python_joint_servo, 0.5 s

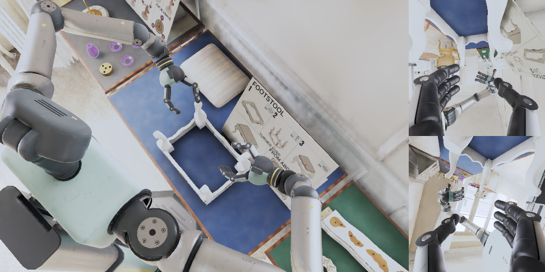R joints 84 74 -115 108 -23 55 -74, 398 -179 265, -19 94 -29, -88 -29 -37, 64, tips 0 -42 145, 23 41 146, 0 40 147, -23 40 147. L joints 84 51 -114 98 -23 49 -55, 454 79 232, -29 -86 -41, 92 -38 13, 64, tips 0 42 145, 23 -40 147, 0 -40 147, -23 -41 146. Torso joints 824. Base. Camera 124 -416 1379, 23 30 -93, 67 -74 -7
right.servo_j([1.472, 1.283, -2.012, 1.892, -0.410, 0.963, -1.293])
right.gripper.move(0.064)
right.move_thumb(0.000, -0.042, 0.145)
right.move_index(0.023, 0.041, 0.146)
right.move_middle(0.000, 0.040, 0.147)
right.move_ring(-0.023, 0.040, 0.147)
left.servo_j([1.471, 0.893, -1.992, 1.708, -0.403, 0.855, -0.965])
left.gripper.move(0.064)
left.move_thumb(0.000, 0.042, 0.145)
left.move_index(0.023, -0.040, 0.147)
left.move_middle(0.000, -0.040, 0.147)
left.move_ring(-0.023, -0.041, 0.146)
torso.move(0.824)
base.move(0.000, 0.000, 0.000)

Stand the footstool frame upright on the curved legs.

right.servo_j([0.962, 1.175, -1.805, 1.423, -0.020, 1.269, -1.058])
left.servo_j([1.176, 1.076, -2.024, 1.655, -0.209, 1.046, -1.094])
left.gripper.move(0.065)
left.move_ring(-0.023, -0.041, 0.147)
